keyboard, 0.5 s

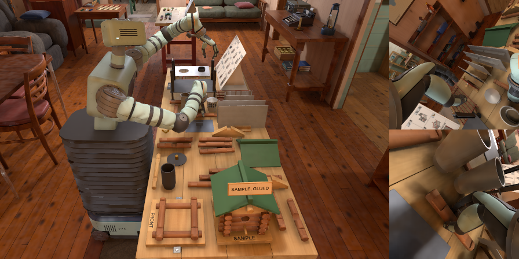R 49 819 1316, 21 94 -25, 0 25 97, 19, tips 13 24 104, 18 55 105, 4 56 105. L 79 506 1411, 0 100 0, -97 0 26, 33, tips 13 -17 105, 18 -62 105, 4 -62 105. Base. Camera 836, 0 58 82, 100 0 0

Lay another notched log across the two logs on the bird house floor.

R> r76 w1 x14 thumb -1 -13 6 index 0 8 4 middle 0 4 2
